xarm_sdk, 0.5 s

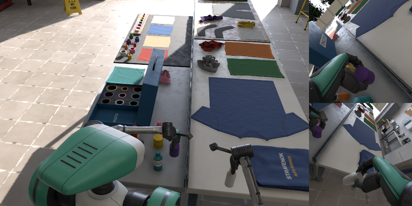R 429 -384 1071, -1 0 -100, 100 -1 -1, 16, tips 15 30 124, 25 62 126, 7 59 125, -10 43 56, -22 42 51. L 618 -72 919, 0 0 -100, -100 -7 0, 44, tips 15 -15 124, 24 -74 125, 7 -75 125, -10 -42 56, -22 -42 51. Base. Camera -468 -380 2002, 76 29 -58, 36 -93 0
right.set_servo_cartesian([428.8, -383.9, 1071.1, -179.6, 0.0, 89.4])
right.set_gripper_position(140)
right.move_thumb(15.4, 29.7, 124.3)
right.move_index(24.5, 62.1, 126.0)
right.move_middle(6.7, 58.7, 125.2)
right.move_ring(-10.1, 42.9, 56.0)
right.move_little(-21.9, 41.8, 50.6)
left.set_servo_cartesian([618.0, -72.4, 919.2, -179.7, -0.2, -86.0])
left.set_gripper_position(394)
left.move_thumb(14.9, -15.1, 124.2)
left.move_index(24.1, -74.2, 125.4)
left.move_middle(6.6, -74.8, 124.9)
left.move_ring(-10.1, -42.1, 56.2)
left.move_little(-21.9, -41.5, 51.0)
base.move(0.0, 0.0, 0.0)

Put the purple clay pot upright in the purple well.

right.set_servo_cartesian([428.5, -383.8, 1071.6, -179.6, 0.0, 89.4])
right.set_gripper_position(4)
right.move_thumb(18.7, 47.0, 119.5)
right.move_index(20.9, 47.1, 120.1)
right.move_middle(6.6, 55.2, 123.8)
right.move_ring(-10.2, 43.2, 55.9)
right.move_little(-21.4, 41.3, 50.7)
left.set_servo_cartesian([595.6, -33.5, 1008.0, -180.1, -0.1, -88.2])
left.set_gripper_position(261)
left.move_thumb(16.2, -35.8, 120.3)
left.move_index(22.7, -62.9, 123.3)
left.move_middle(6.4, -64.3, 122.1)
left.move_ring(-10.5, -41.6, 56.7)
left.move_little(-21.2, -40.7, 51.6)
